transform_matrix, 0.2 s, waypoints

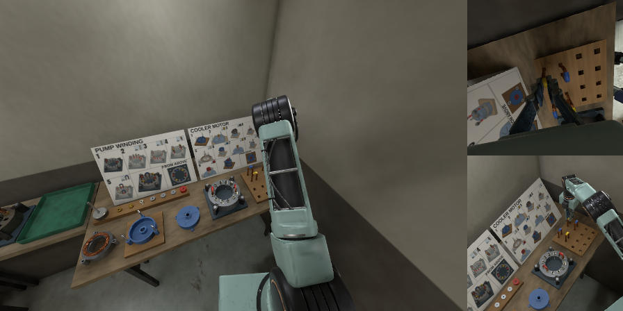R 640 -92 73, 0 0 -100, -95 -32 0, 10. Base. Camera 4 131 695, 74 -4 -67, -5 -100 0
matrix: 0.322 -0.947 0.002 0.640 -0.947 -0.322 0.000 -0.092 0.001 -0.002 -1.000 0.073; gripper: 0.010
base: 0.000 0.000 0.000

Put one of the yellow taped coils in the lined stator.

matrix: 0.330 -0.944 -0.005 0.633 -0.944 -0.330 0.008 -0.084 -0.010 0.002 -1.000 0.131; gripper: 0.007
